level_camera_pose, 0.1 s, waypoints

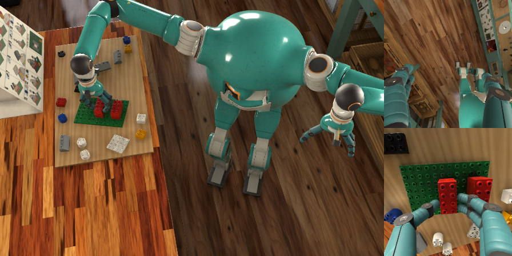R -376 1298 980, 5 100 -1, 99 -5 -12, 33, tips 0 -24 145, 12 25 146, -12 26 146. L 401 1125 696, 0 100 -1, -96 0 29, 126, tips 0 75 145, 12 -74 147, -12 -74 147. Base. Camera 2158, -1 83 56, 100 1 0
R406824495505600499599495488033t500500500i500500500m500500500 L600781424500600499404500529126t500500500i500500500m500500500 B500500500

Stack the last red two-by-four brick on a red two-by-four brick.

R406824495504600500599496487035t500498500 L600781424500600500404500529126
